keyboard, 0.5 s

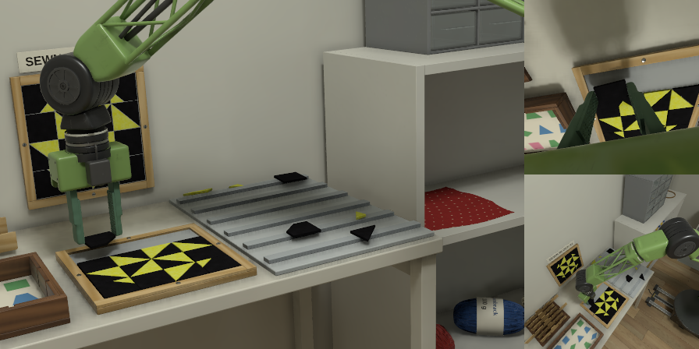R -274 402 1145, 0 100 0, 85 0 53, 49. Base. Camera 442, -1 27 96, 100 5 0

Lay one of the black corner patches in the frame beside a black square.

> a18 f7 w1 e4 x4
